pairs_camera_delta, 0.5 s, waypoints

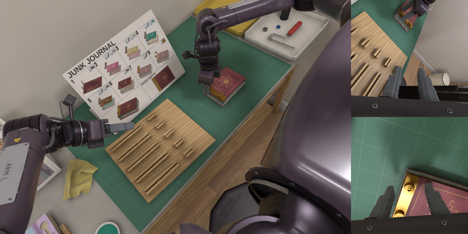R 135 -125 960, 13 51 85, 36 -82 44, 50. L -140 28 689, 79 -9 60, 59 -14 -80, 26. Base. Camera 831, -13 -51 -85

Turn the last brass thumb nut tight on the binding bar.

R: position x=-11 y=-41 z=-67 rotation rx=+0.1 ry=-0.3 rz=-0.2 | L: position x=+1 y=+0 z=-1 rotation rx=+0.1 ry=+0.0 rz=+0.0 | base forward=+0 left=+0 turn_left=+0.0
